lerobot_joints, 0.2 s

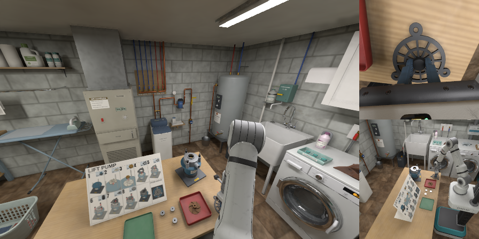R joints 42 36 126 0 18 -56, 371 -280 18, 0 0 -100, 24 -97 0, 24. Torso joints 592. Base. Camera 12 121 780, 87 -29 -39, -32 -95 0
{"j1.pos": 42.1, "j2.pos": 36.4, "j3.pos": 125.6, "j4.pos": 0.1, "j5.pos": 17.8, "j6.pos": -56.3, "grip.pos": 22, "t1.pos": 591.8, "forward.pos": 0.0, "left.pos": 0.0, "turn_left.pos": 0.0}

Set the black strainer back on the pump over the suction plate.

{"j1.pos": 41.9, "j2.pos": 32.5, "j3.pos": 126.1, "j4.pos": 0.1, "j5.pos": 21.2, "j6.pos": -56.1, "grip.pos": 0, "t1.pos": 591.9, "forward.pos": 0.0, "left.pos": 0.1, "turn_left.pos": 0.0}
